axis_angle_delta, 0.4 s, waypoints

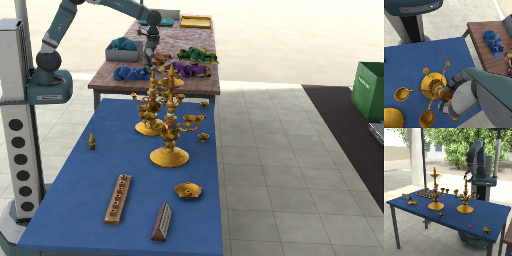R 539 -89 318, 16 -58 -80, -23 77 -60, 24, tips 15 28 123, 22 66 125, 4 68 124. Base. Camera 260 -2043 931, 22 88 -42, 97 -22 4

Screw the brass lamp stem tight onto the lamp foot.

position: 0.0 0.2 -0.1; rotation: -0.01 -0.01 -1.00 49.8; gripper: 1.0; thumb: 0.1 0.9 -0.1; index: -0.1 -0.7 -0.2; middle: 0.1 -0.2 -0.1
base: 0.0 0.0 0.0
